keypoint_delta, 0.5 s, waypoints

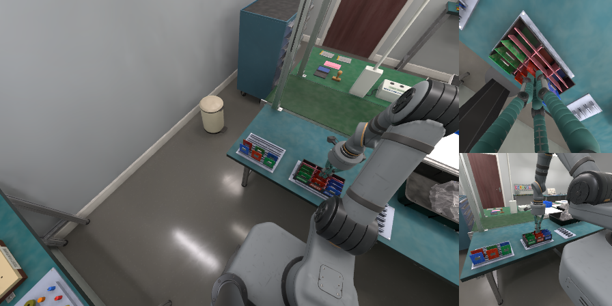R 442 731 346, -1 100 0, 56 0 83, 5. Base. Camera 1584, 0 84 54, 100 0 0

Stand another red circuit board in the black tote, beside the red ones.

R499514500504499506498499497 B500500500
